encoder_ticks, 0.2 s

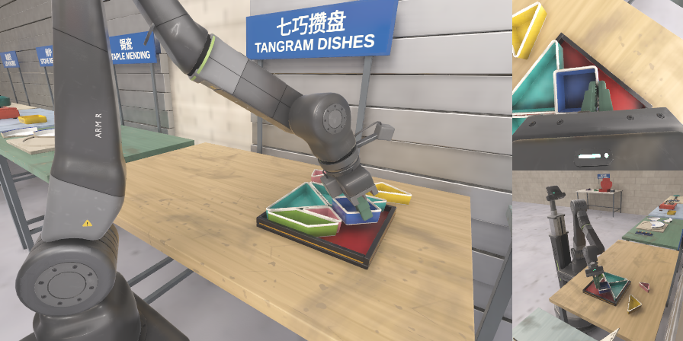R joints 30 20 99 -6 29 21, 461 -323 62, 42 -31 -85, -70 -71 -9, 3. Torso joints 266. Base. Camera -52 -435 320, 76 56 -34, 60 -80 0
2392,2276,3179,1976,2383,2283,3,266,0,0,2048

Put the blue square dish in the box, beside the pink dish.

2394,2288,3192,1974,2357,2285,0,266,0,0,2048
